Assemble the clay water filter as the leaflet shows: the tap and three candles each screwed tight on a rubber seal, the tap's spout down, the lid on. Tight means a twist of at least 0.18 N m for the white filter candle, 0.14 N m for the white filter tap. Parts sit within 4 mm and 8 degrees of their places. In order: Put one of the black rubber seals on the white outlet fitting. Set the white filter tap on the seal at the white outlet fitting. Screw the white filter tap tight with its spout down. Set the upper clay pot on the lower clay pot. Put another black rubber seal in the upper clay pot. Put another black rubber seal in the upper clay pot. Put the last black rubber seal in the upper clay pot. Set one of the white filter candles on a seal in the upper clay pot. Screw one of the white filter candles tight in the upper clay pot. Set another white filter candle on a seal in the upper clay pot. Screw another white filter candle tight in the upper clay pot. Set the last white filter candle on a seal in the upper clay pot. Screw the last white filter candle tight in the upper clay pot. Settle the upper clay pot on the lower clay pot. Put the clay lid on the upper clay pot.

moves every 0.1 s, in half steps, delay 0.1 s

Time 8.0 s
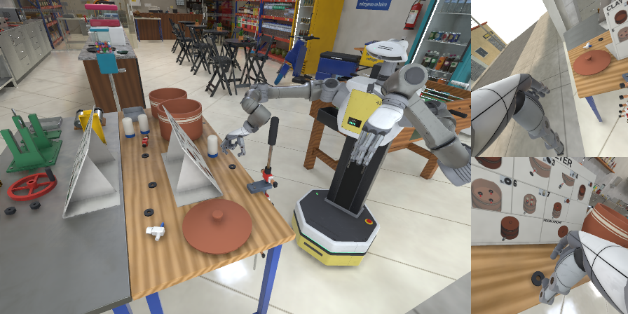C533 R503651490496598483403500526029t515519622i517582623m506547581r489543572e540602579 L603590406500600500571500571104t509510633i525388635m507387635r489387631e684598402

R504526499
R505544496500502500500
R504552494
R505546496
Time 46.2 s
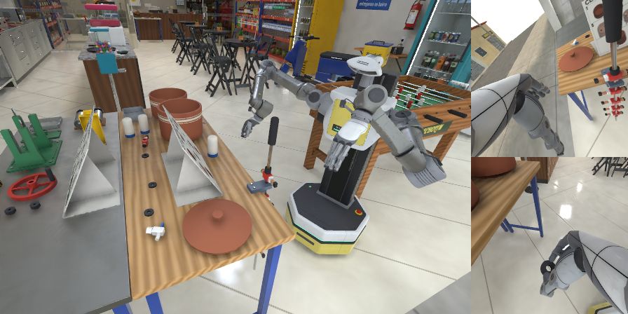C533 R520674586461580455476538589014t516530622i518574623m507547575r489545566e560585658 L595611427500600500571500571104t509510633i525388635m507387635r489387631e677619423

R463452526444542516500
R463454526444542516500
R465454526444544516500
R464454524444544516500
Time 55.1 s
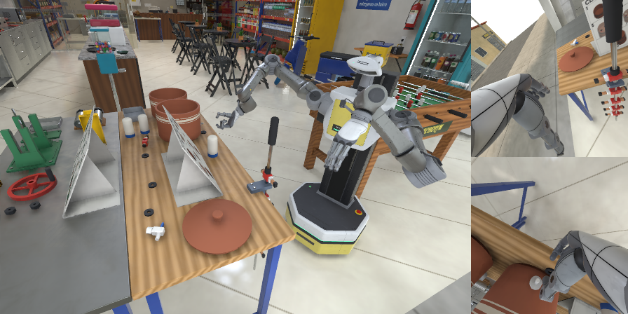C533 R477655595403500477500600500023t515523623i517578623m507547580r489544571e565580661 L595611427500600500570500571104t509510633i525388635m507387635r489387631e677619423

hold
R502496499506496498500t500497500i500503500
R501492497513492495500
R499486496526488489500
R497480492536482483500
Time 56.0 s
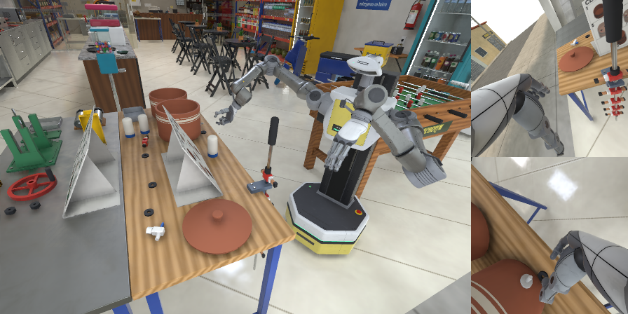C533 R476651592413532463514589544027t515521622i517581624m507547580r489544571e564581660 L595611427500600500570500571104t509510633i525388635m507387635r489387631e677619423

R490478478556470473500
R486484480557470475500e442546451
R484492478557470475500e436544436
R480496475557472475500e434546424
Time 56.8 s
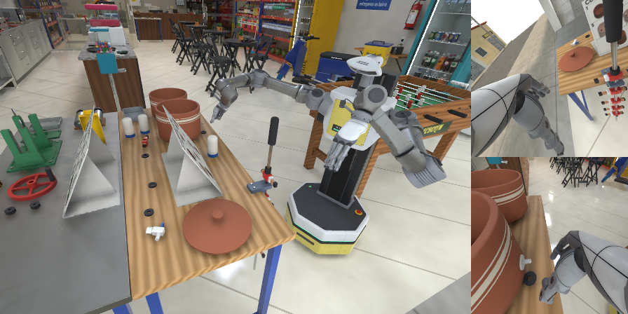C533 R470651583454587484502520598027t515520622i517581624m507547580r489544571e542597637 L595611427500600500570500571104t509510633i525388635m507387635r489387631e677619423

R487504483531486491500
R491504488518492496500
R497502492508498499500
R499500496
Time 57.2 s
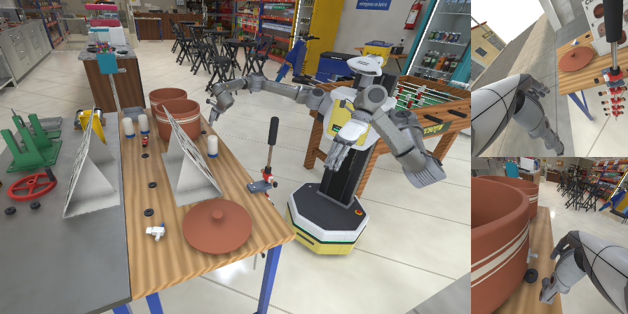C533 R467653580462592497494501600027t515520622i517581624m507547580r489544571e537600627 L595611427500600500570500571104t509510633i525388635m507387635r489387631e677619423

hold
hold
hold
R498502501
R493510498501500502500
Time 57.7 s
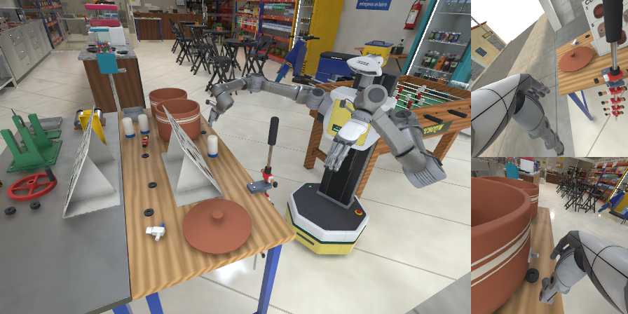C533 R467653580461592497494500600027t515520622i517581624m507547580r489544571e537600625 L595611427500600500570500571104t509510633i525388635m507387635r489387631e677619423

R488522496501502504500
R481530494499502504500
R479532495499502504500
R481530494499504504500
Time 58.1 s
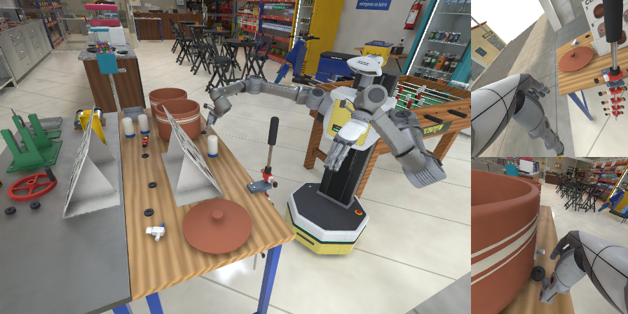C533 R463659579459591498495500600027t515520622i517581624m507547580r489544571e535603623 L595611427500600500570500571104t509510633i525388635m507387635r489387631e677619423

R486524497
R489518498
R492514501501500502500
R496512499
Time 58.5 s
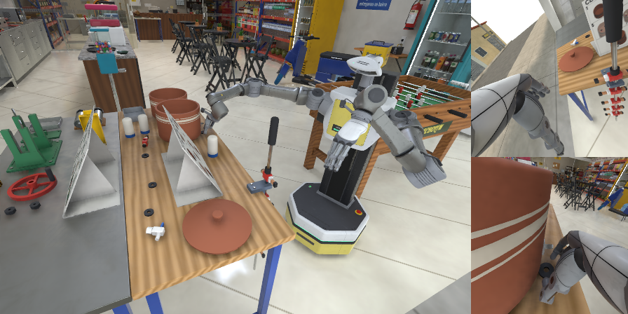C533 R459665578458591499497500600027t515520622i517581624m507547580r489544571e534606619 L595611427500600500570500571104t509510633i525388635m507387635r489387631e677619423

R496510499
R496508499
hold
hold
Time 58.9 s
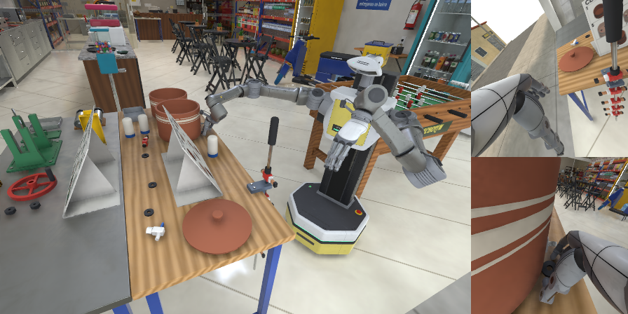C533 R458667578458591499497500600027t515521622i517581624m507547580r489544571e534608618 L596611427500600500570500571104t509510633i525388635m507387635r489387631e677619423

hold
Rt501504500i500497500
Rt501505500i500495500
hold
Rt501504500i501495500
Rt501504500i501495500
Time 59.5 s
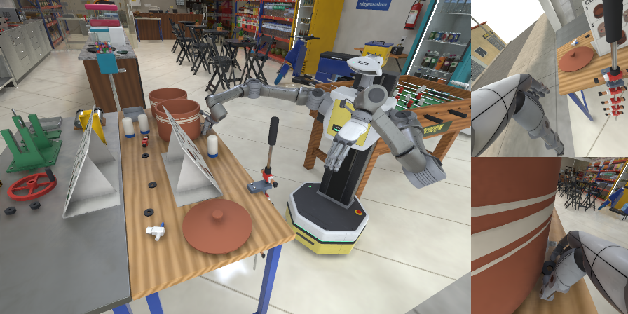C533 R457667578458591499497500600021t516525622i517577623m507547580r489544571e534608618 L595611427500600500570500571104t509510633i525388635m507387635r489387631e677619423

R502500499
Rt501504500i500498500
Rt500501500m500500499r500500499
Rm500500497r500500497
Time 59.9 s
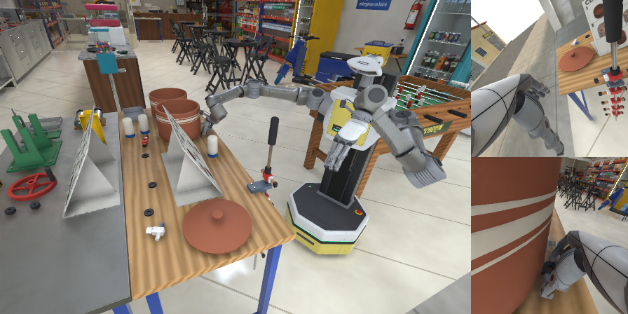C533 R457667578458591499497500600017t516528622i518574623m507547580r489544571e534608618 L595611427500600500570500571104t509510633i525388635m507387635r489387631e677619423

Rm500500496
Rt500502500i500497499r500500497
Rm500500498r500501498
hold
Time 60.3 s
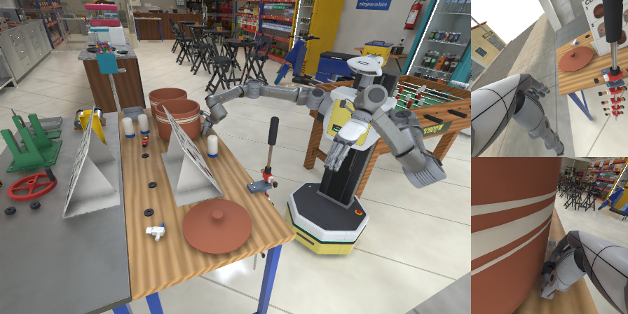C533 R457667578458591499497500600017t516527622i518573623m507547576r489544568e534608618 L595611427500600500570500571104t509510633i525388635m507387635r489387631e677619423

hold
hold
R504498501
hold
R506498500
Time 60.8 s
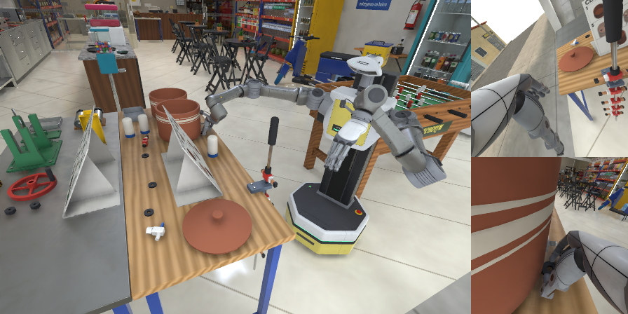C533 R457667578458591499497500600016t516528622i518573623m507547576r489545567e534608618 L595611427500600500570500571104t509510633i525388635m507387635r489387631e677619423

R507498502
R507496502
hold
R504496501
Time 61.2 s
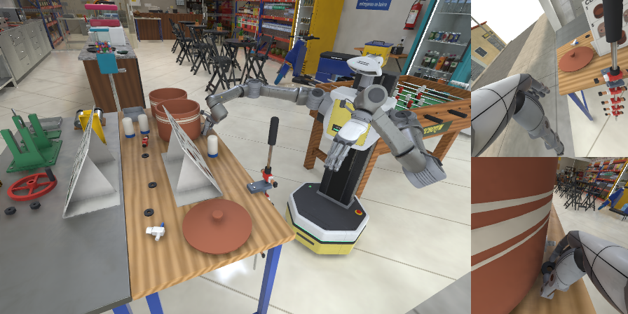C533 R458667578458591499497500600016t516528622i518573623m507547576r489545567e534607618 L595611427500600500570500571104t509510633i525388635m507387635r489387631e677619423

R504494501
R504494501
R504494501i500498500m500500499r500500499
R507492502
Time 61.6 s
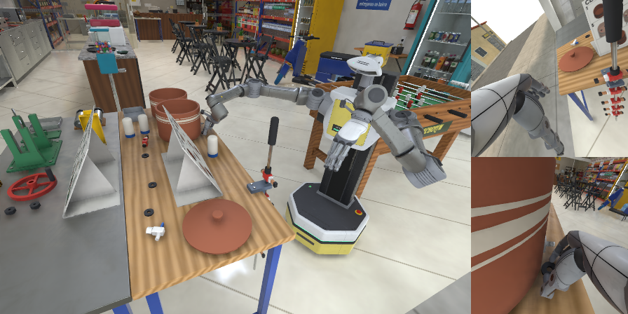C533 R459666578458591499497500600015t516528622i518572623m507547576r489545567e534607619 L595611427500600500570500571104t509510633i525388635m507387635r489387631e677619423

R509490501
R511488500t499502500
R513484502t499502500
R518480502t499502500i500498500
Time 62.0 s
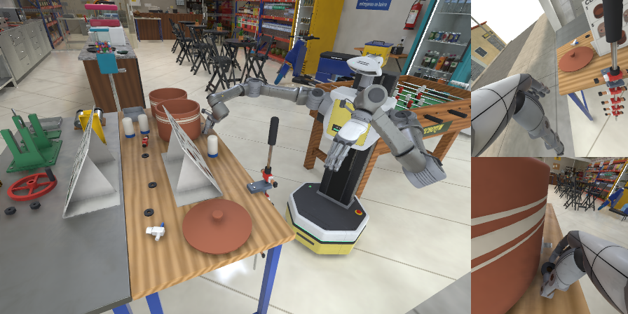C533 R460665579458591499497500600015t516529622i518572623m507547575r489545566e534606620 L595611427500600500570500571104t509510633i525388635m507387635r489387631e677619423

R520478503t499503499
R518480504t499503499
R516484503t500503499
R511488502t500503499i501497499
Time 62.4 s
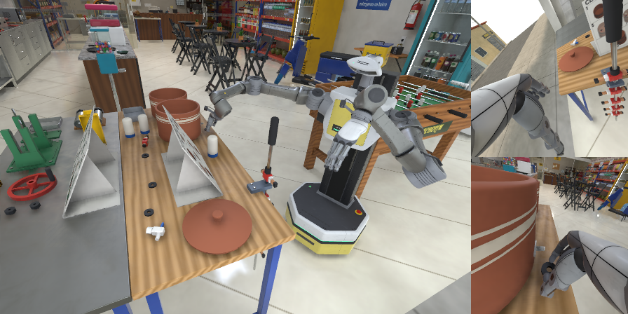C533 R464661579457591499497500600015t516529622i518572624m507547575r489545566e535604623 L595611427500600500570500571104t509510633i525388635m507387635r489387631e677619423

R509490501t499503499
Rt499503499
hold
Rt499503500i500497499
hold
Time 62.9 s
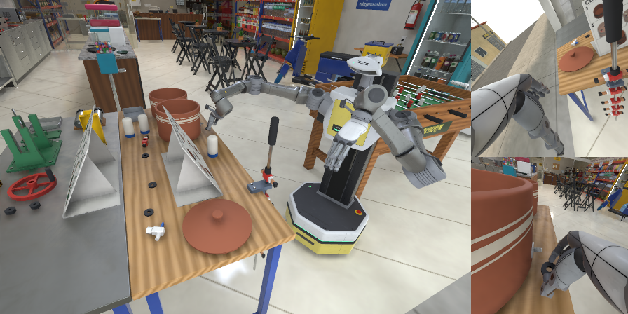C533 R465660580458591499497500600014t516529622i518572624m507547575r489545566e536603624 L595611427500600500570500571104t509510633i525388635m507387635r489387631e677619423

hold
R504492501t499503499
R507486502498500501500
R510478505496502501500
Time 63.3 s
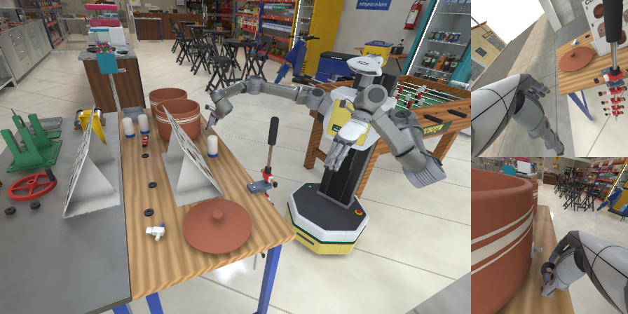C533 R465659580458591499497500600014t516529622i518572624m507547575r489545566e536603624 L595611427500600500570500571104t509510633i525388635m507387635r489387631e677619423

R513472506492506503500t499502499
R514468508481516505500t499502499
R514470510470526507500t499503499
R515476512460534508500t499503499
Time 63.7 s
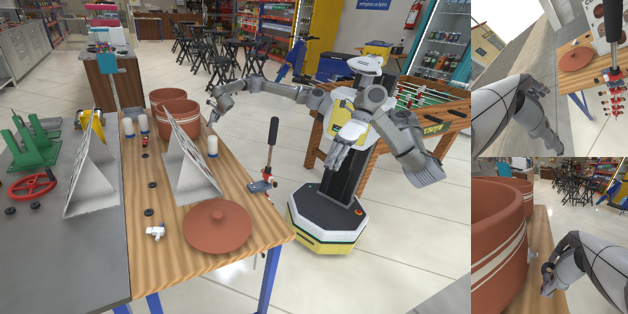C533 R467654581455589495503508600015t516529622i518572624m507547575r489545566e537601627 L595611427500600500570500571104t509510633i525388635m507387635r489387631e677619423

R513480512451538512500t499503499
R512482510447542513500t499503499
R514484510447542513500t499503499
R514484508447542511500t499503499
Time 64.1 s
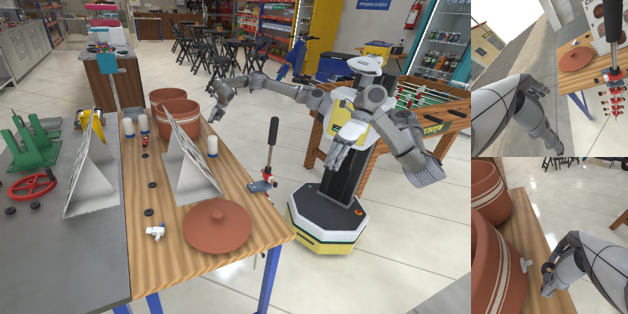C533 R469650582444581480528541587014t516529622i518572624m507547575r489545566e541599636 L595611427500600500571500571104t509510633i525388635m507387635r489387631e677619423

R512486509447542511500t499503500
R511490507447542511500t499503500
R510494505445542514500t499503500
R510498503445542514500t499502499
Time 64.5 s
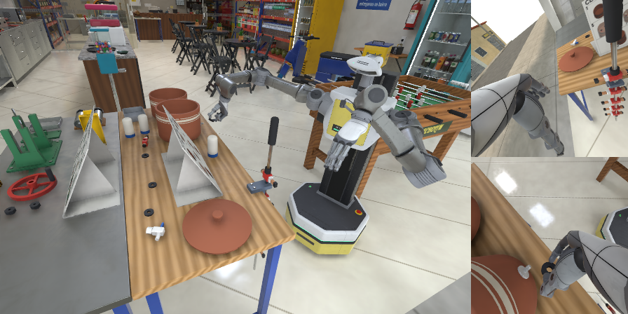C533 R470647584429565472546573551014t516529622i518572624m507547575r489545566e548595647 L595611427500600500571500571104t509510633i525388635m507387635r489387631e677619423

R507502502445542512500t499502499
R504504501445542512500t499502499
R504506501445540514500t499503499i501497499
R506508500447540513500t499503499
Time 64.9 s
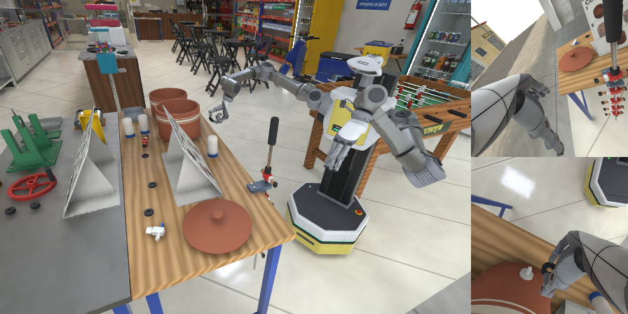C533 R470647584414546476547588502014t516529622i518571624m507547575r489545566e556588655 L595611427500600500570500571104t509510633i525388635m507387635r489387631e677619423

R506506498447540513500t499503499
R504508499453534511500t499503499i500497499
R504508499463528509500t499503499
R504508501475518507500t499503499
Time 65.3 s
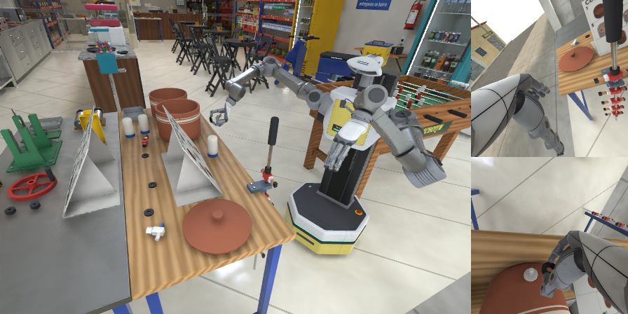C533 R470648584405530489532584457014t516529622i518571624m507547575r489545566e562583659 L595611427500600500570500571104t509510633i525388635m507387635r489387631e677619423

R503506501486510503500t499503499
R503504501494504500500t499503499
R503502501t499503499
Rt499503500
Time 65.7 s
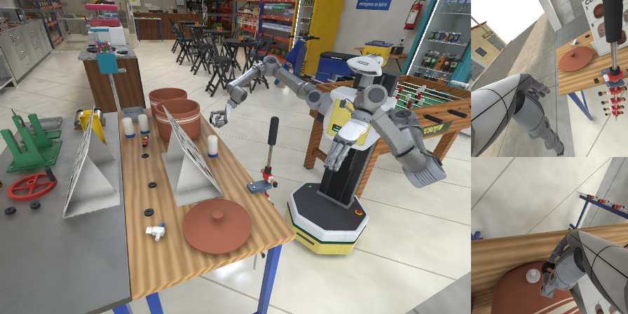C533 R470650585404527495525579443014t516529622i518571624m507547575r489545566e562582659 L595611427500600500570500571104t509510633i525388635m507387635r489387631e677619423

Rt499503500
Rt499503499
Rt499503499
Rt499503499
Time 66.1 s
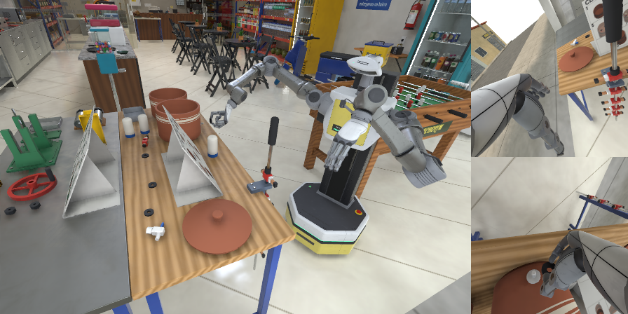C533 R470650585404527495525579443014t516529622i518571624m507547575r489545566e562582659 L595611427500600500570500571104t509510633i525388635m507387635r489387631e677619423

Rt499503499
R501500502t499503499
R490508508t499503499
R478516515500498500500t499503499
R468522518500496500500t499503499
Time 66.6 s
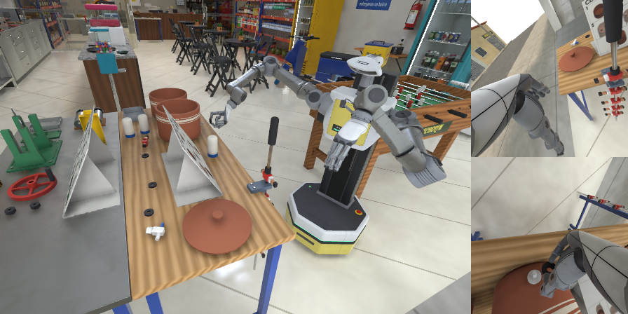C533 R469651585404527494525579444014t516529622i518571624m507547575r489545566e562583659 L595611427500600500570500571104t509510633i525388635m507387635r489387631e677619423

R464524519t499503499r500500501
R470516511501498502500t499503499
R479504501t499503499
R488498496t499503499m500500501
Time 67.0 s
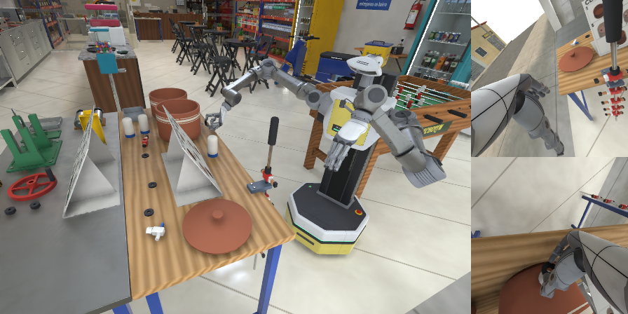C533 R461656589404527492526579444014t516529622i518571624m507547575r489545567e559587658 L595611427500600500570500571104t509510633i525388635m507387635r489387631e677619423

R490494497500500500500t499503499i500498499
R495496498t499503499
Rt499503499
R500498500t499503500
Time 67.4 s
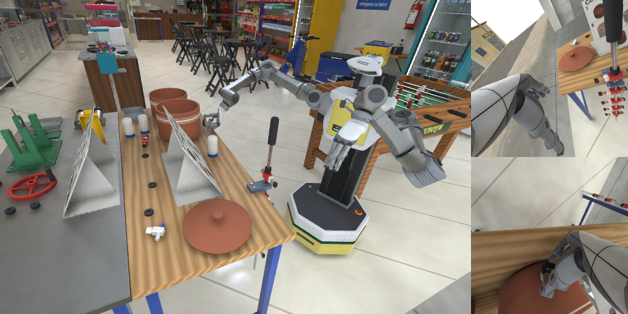C533 R459656588404527492527579445014t516529622i518572624m507547576r489545567e558589657 L595611427500600500570500571104t509510633i525388635m507387635r489387631e677619423

Rt499503500
R502498499t499503500
R503498497t499502499
Rt499502499
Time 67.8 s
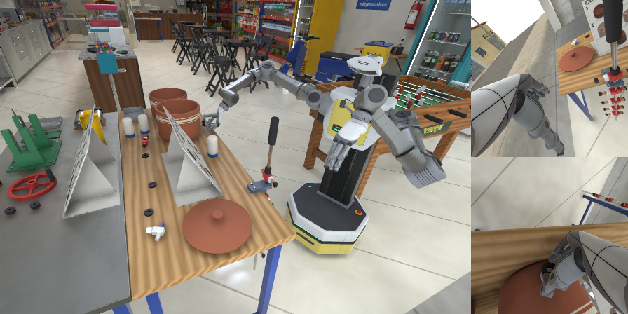C533 R458656588404527492526579445014t516529622i518572624m507547576r489545567e557590657 L595611427500600500570500571104t509510633i525388635m507387635r489387631e677619423

R501496497t499503499
Rt499503500
Rt499503500
R500496500t499503499
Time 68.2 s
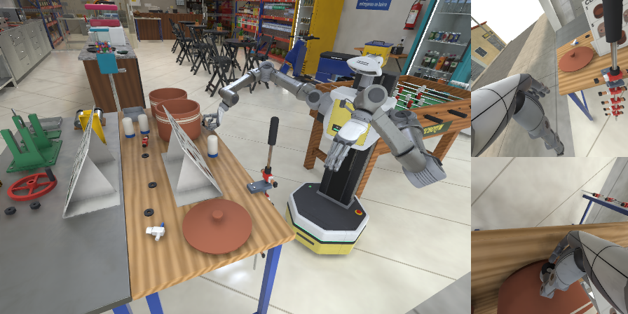C533 R458656587404527492527579444014t516529622i518571623m507547576r489545567e557590657 L595611427500600500571500571104t509510633i525388635m507387635r489387631e677619423

R498496501t499503499
R497498499
R497498499
R499496498
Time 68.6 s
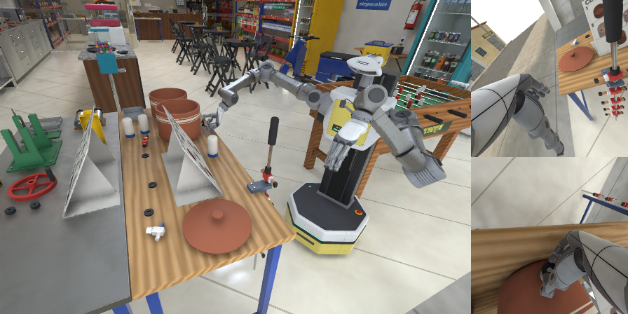C533 R457656587404527492527579445014t516529622i518571623m507547576r489545567e557591657 L595611427500600500570500571104t509510633i525388635m507387635r489387631e677619423

hold
hold
hold
R498498501
R495498498
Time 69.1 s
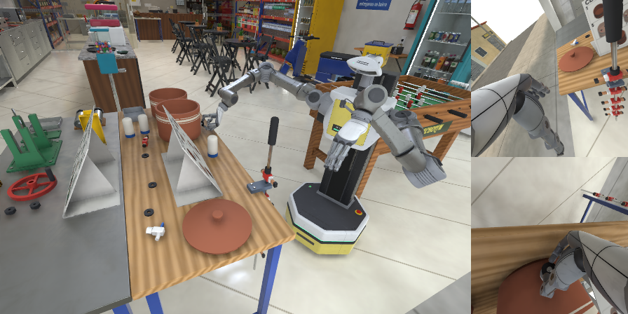C533 R457656587404527492527579445014t516529622i518571623m507547576r489545567e556591657 L595611427500600500570500571104t509510633i525388635m507387635r489387631e677619423

R494498496
R492498496
R492496496
R495496498
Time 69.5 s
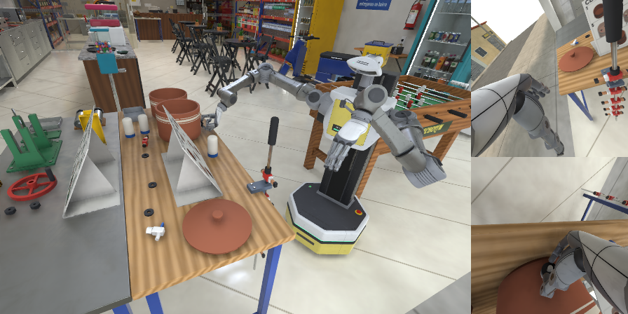C533 R455656586404527492527579444014t516529622i518571623m507547576r489545567e555593656 L595611427500600500570500571104t509510633i525388635m507387635r489387631e677619423

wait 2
Rt499501500i500499500
Rt500499500i500499500
Ri500501500
hold
Rt500498500i500502500
R502498499i500502500
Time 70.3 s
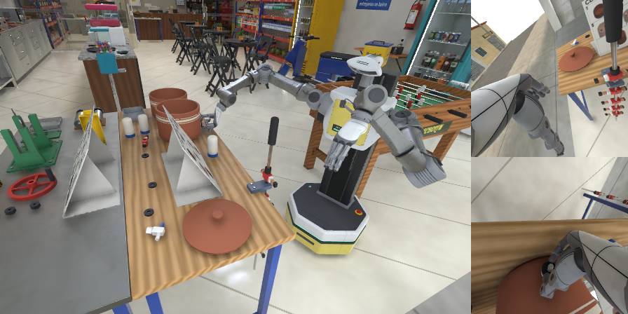C533 R454656586404527492526579445015t516528622i518572623m507547576r489545567e555593656 L595611427500600500570500571104t509510633i525388635m507387635r489387631e677619423

Rt499495500i499506500
Rt499496500i499504500m500500501r500500501
Rm500500502r500499502
Rt500499500m500500503r500499503
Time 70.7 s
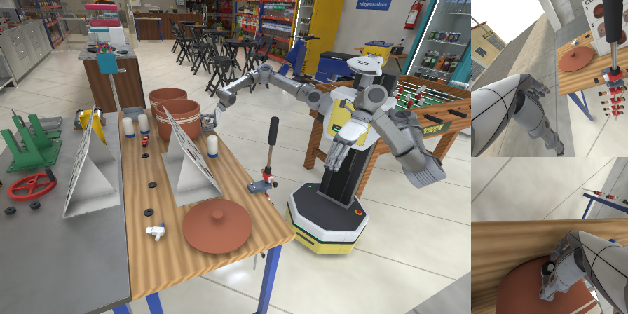C533 R454656586404527492527579445022t515524622i517577623m507547576r489545568e555594655 L595611427500600500570500571104t509510633i525388635m507387635r489387631e677619423

Rm500500503r500499503
hold
hold
Rm500500501
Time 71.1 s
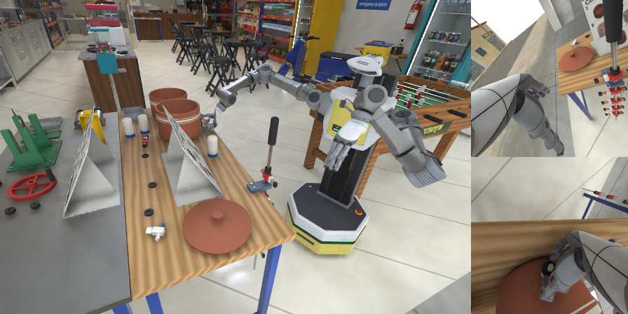C533 R454656586404527492527579445022t515524622i517577623m507547579r489543571e555594655 L595611427500600500570500571104t509510633i525388635m507387635r489387631e677619423

hold
hold
R507496502
R517496506
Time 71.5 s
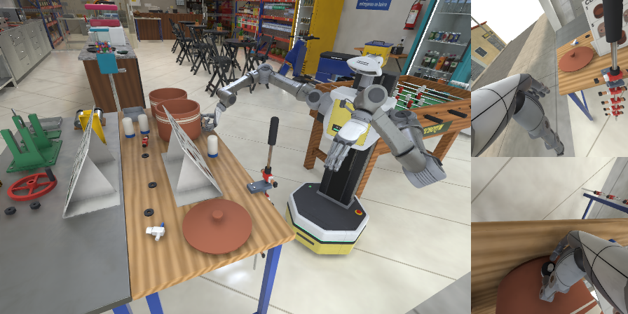C533 R454656586404527492527579444022t515524622i517577623m507547580r489543571e555594655 L595611427500600500570500571104t509510633i525388635m507387635r489387631e677619423

R533494509
R550488509
R563482505500502500500
R573476501499504503500
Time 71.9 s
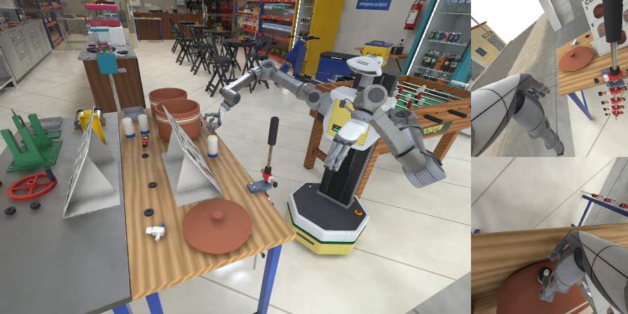C533 R462655588404527492526579444022t515524622i517577623m507547580r489543571e558588658 L595611427500600500570500571104t509510633i525388635m507387635r489387631e677619423

R565476497
R548482497500502500500
R529490498
R515494499
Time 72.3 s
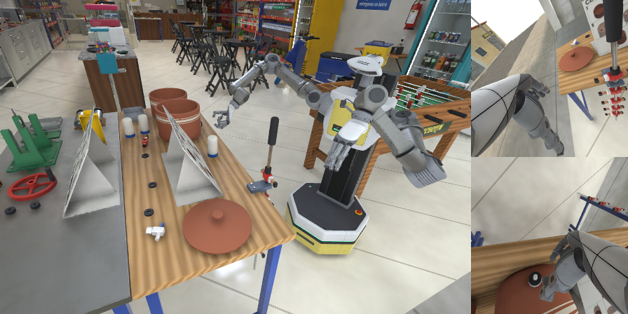C533 R474651587403525494524579444022t515524622i517577623m507547580r489543571e565579660 L596611427500600500570500571104t509510633i525388635m507387635r489387631e677619423

hold
hold
hold
hold
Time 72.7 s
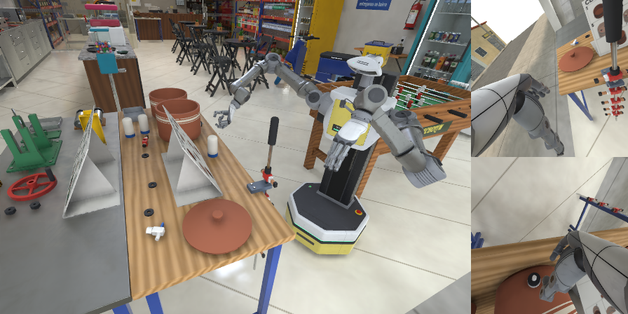C533 R475651587403526494524579444022t515524622i517577623m507547580r489543571e566578660 L595611427500600500570500571104t509510633i525388635m507387635r489387631e677619423

hold
hold
hold
R504494499 L503496501
